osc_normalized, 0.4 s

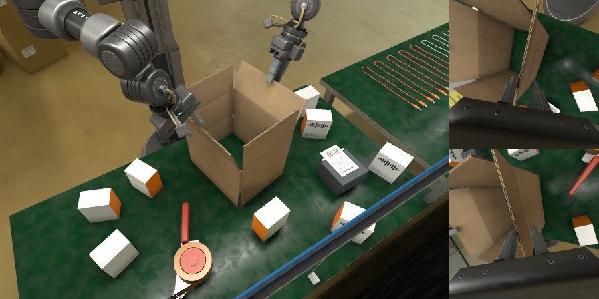R 634 -63 331, -12 42 -90, 26 -86 -44, 30. L 552 231 330, 13 -42 -90, -25 86 -44, 30. Base. Camera 1120 -187 875, -56 24 -79, 42 91 -2

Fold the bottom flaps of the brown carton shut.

[0.015, -0.060, 0.174, 0.000, 0.000, 0.000, 0.46, -0.015, 0.055, 0.176, 0.000, 0.000, 0.000, 0.46, 0.000, 0.000, 0.000]
